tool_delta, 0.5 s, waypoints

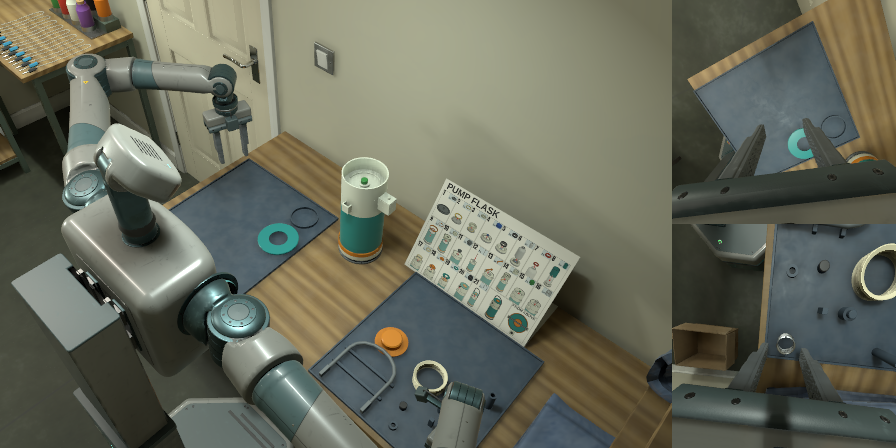R 261 1313 506, 0 100 0, 71 0 70, 54. L -293 1135 1329, 0 100 0, 88 0 48, 64. Base. Camera 1393, 1 73 68, 100 -1 0

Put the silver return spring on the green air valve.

R500503547501500500500 L500500500 B500500500
